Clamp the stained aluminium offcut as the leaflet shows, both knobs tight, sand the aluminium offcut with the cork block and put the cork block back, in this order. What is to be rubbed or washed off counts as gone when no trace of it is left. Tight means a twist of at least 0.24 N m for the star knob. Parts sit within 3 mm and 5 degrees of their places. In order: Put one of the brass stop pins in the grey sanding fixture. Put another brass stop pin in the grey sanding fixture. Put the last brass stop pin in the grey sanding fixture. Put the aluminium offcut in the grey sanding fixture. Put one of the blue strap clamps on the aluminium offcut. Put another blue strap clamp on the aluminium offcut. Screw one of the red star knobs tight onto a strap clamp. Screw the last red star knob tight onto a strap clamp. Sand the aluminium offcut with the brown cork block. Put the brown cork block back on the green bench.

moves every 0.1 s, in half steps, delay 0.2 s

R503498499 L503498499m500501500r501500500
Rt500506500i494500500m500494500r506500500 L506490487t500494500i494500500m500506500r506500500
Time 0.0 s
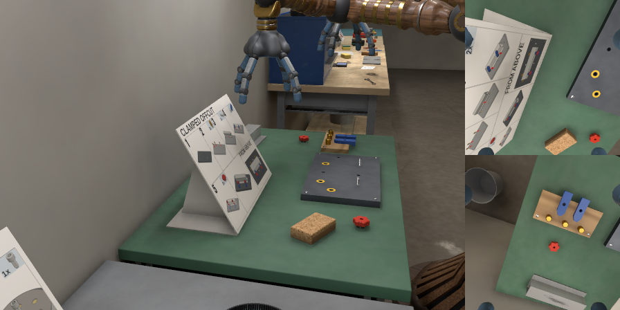C520 R609560717500600500435500424196t500390679i609500679m500609679r391500679e691504780 L526577600500600500565500576195t500610679i610500679m500390679r390500679e595520676

Rt500512500i489500500m500489500r511500500 L510476464t500488500i488500500m500512500r512500500
Rt500511500i489500500m500489500r511500500 L516460439t500489500i489500500m500512500r511500500
Rt500508500i489500500m500489500r511500500 L521450419t500491500i489500500m500511500r511500500
Rt500505500i489500500m500489500r511500500 L523446411t500494500i489500500m500511500r511500500e462466451
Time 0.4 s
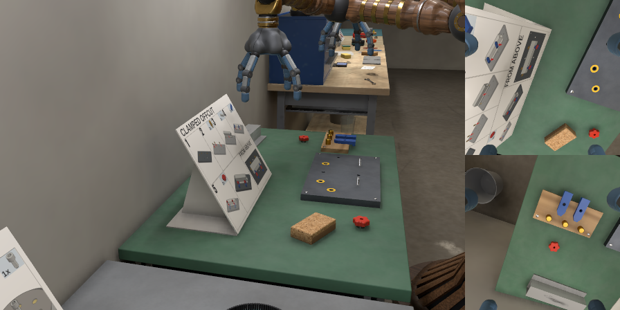C520 R609560717500600500435500424178t500401679i599500679m500599679r401500679e691504780 L527572592500600500565500576177t500599679i599500679m500402679r402500679e591517672

Rt500505500i489500500m500489500r511500500 L522442408t500495500i489500500m500511500r511500500e462460447
Rt500506500i489500500m500489500r511500500 L520450421t500495500i489500500m500511500r511500500e470466454
Rt500507500i489500500m500489500r511500500 L516462442t500493500i489500500m500511500r511500500e476480462
Rt500508500i489500500m500489500r511500500 L511476467t500492500i489500500m500511500r511500500
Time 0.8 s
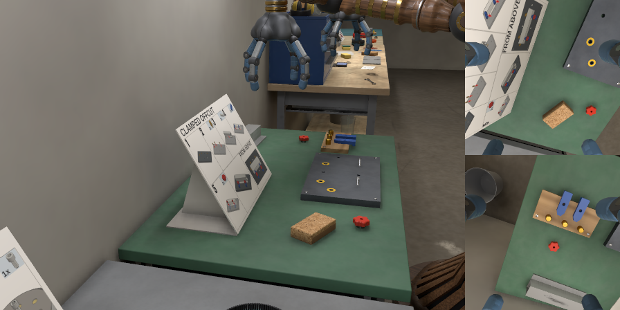C520 R609560717500600500435500424155t500410679i584500679m500584679r416500679e691504780 L531560572500600501565500576154t500590679i584500679m500416679r416500679e583509661

Rt500508500i489500500m500489500r511500500 Lt500491500i489500500m500511500r511500500
Rt500509500i489500500m500489500r511500500 Lt500491500i488500500m500512500r512500500
Rt500509500i489500500m500489500r511500500 L503498502t500491500i488500500m500512500r512500500
Rt500509500i488500500m500488500r512500500 Lt500491500i488500500m500512500r512500500
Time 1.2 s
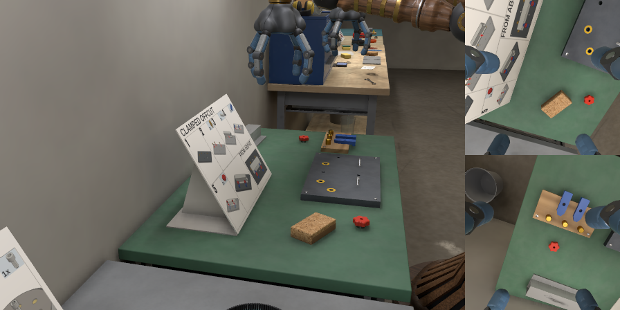C520 R609560717500600500435500424131t500421679i571500679m500571679r429500679e691504780 L532558569500600500565500576129t500579679i570500679m500430679r430500679e581507658

Rt500509500i488500500m500488500r512500500 Lt500491500i488500500m500512500r512500500
Rt500510500i488500500m500488500r512500500 Lt500490500i488500500m500512500r512500500
R507498500t500511500i487500500m500487500r513500500 L505496499t500488500i487500500m500512500r512500500
Rt500512500i487500500m500487500r513500500 Lt500488500i487500500m500513500r513500500
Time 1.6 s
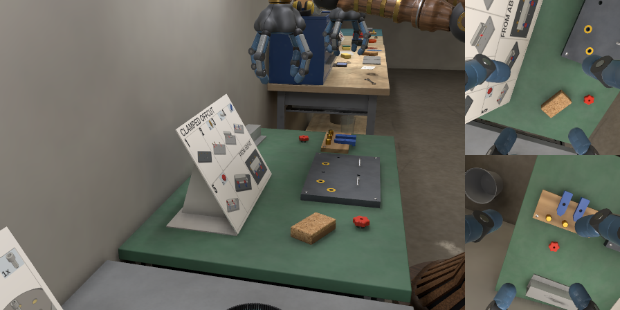C520 R609560717500600500435500424104t500433679i557500679m500557679r443500679e691504780 L532558569500600500565500576102t500567679i556500679m500445679r444500679e581507658

Rt500512500i487500500m500487500r513500500 L506496501t500488500i487500500m500513500r513500500
Rt500513500i487500500m500487500r513500500 Lt500487500i494500500m500506500r506500500
Rt500513499i487500499m500487499r513500499 Lt500487500i494500500m500506500r506500500
Rt500513499i486500499m500486499r514500499 L503498499t500487500
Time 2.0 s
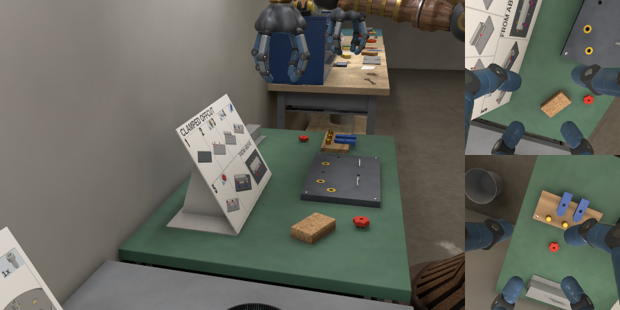C520 R609560717500600500435500424077t500447679i543500679m500543679r457500679e691504780 L532558569500600500565500576076t500553679i543500679m500457679r457500679e581507658

Rt500513500i492500500m500492500r508500500 Lt500496498i490500497m500510497r510500497
Rt500512500i495500500m500495500r505500500 Lt500488495i479500492m500521492r521500492
R504498500t500512500i496500500m500496500r504500500 Lt500498500i501500500m500499500r499500500 B500502503
Rt500502499i494500498m500494498r506500498 B500510511
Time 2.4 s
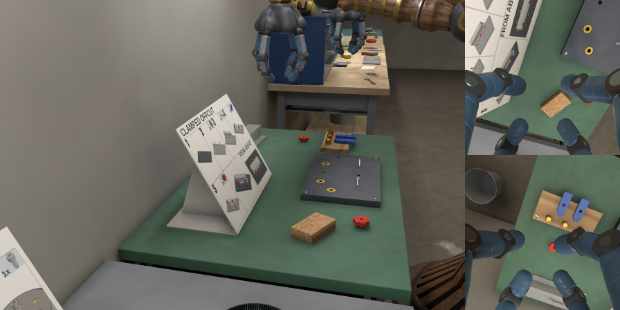C520 R609560717500600500435500424048t500463679i531500679m500531679r469500679e691504780 L532558569500600500565500576053t500540677i533500676m500468676r467500676e581507658

Rt500510495i481500492m500481492r519500492 Lr489500504 B499521524
Rt500504500i499500500m500499500r501500500 B498532537
Rt500507498i493500497m500493497r507500497 B497542548
Rt500495503i509500504m500509504r491500504 B497549557
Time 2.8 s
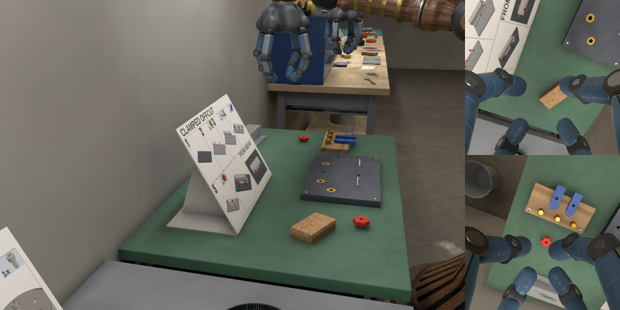C520 R600560704500600499441499420026t500473676i519500675m500519675r481500675e676505771 L533557551500600499559501580059t500540679i539500679m500461679r461500679e574507642

Rt500498501i504500502m500504502r496500502 L501502494502500501500 B496553562
Rt500499502i507500503m500507503r493500503 B496554563
B496552560
B496548556
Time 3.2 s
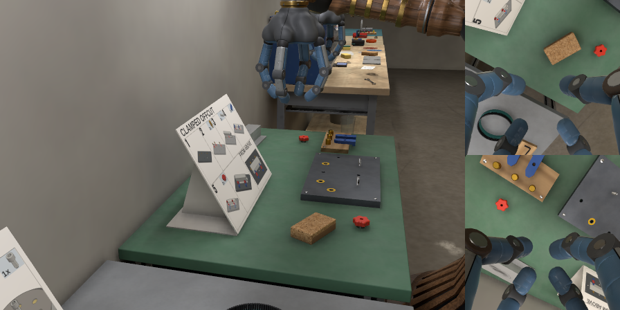C520 R574560659501600500456500410034t500471678i525500678m500525678r475500678e638504741 L536559497500600500544500590060t500540679i540500679m500461679r461500679e562507596

B496542549
B498533539
L503494507 B499521526
B500510513
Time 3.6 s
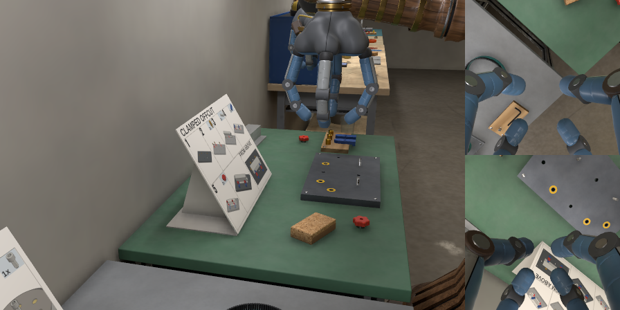C520 R561560618500600501471501404035t500473679i527500679m500527679r473500679e613504712 L549559452500600501529499596060t500540679i540500679m500460679r461500679e558507557

hold
hold
R503498499
hold
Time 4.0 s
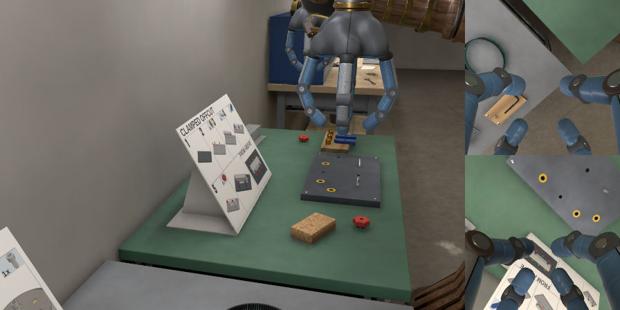C520 R560560617500600500472500404035t500473679i527500679m500527679r473500679e609505708 L550557451500600500528500596060t500540679i540500679m500460679r461500679e558507552

hold
hold
hold
hold
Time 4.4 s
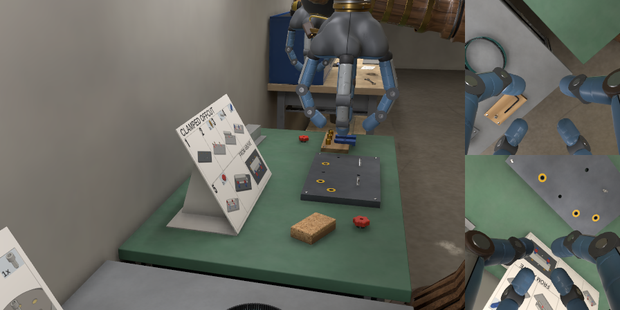C520 R560560615500600500472500404035t500473679i527500679m500527679r473500679e609504707 L550558449500600500528500596060t500540679i540500679m500460679r461500679e558507551

hold
R511514516
R518532532500502500500
R526548550500504500500
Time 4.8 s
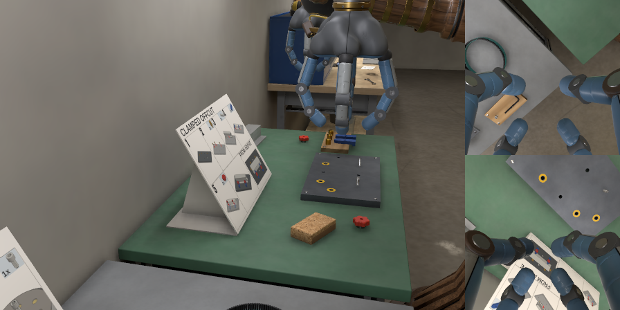C520 R561561617500600500472500404035t500473679i527500679m500527679r473500679e610505708 L550558450500600500528500596060t500540679i540500679m500460679r461500679e558507551

R531560565500504500500e538534558
R534566572500504500500
R535564570500506500500
R534566567
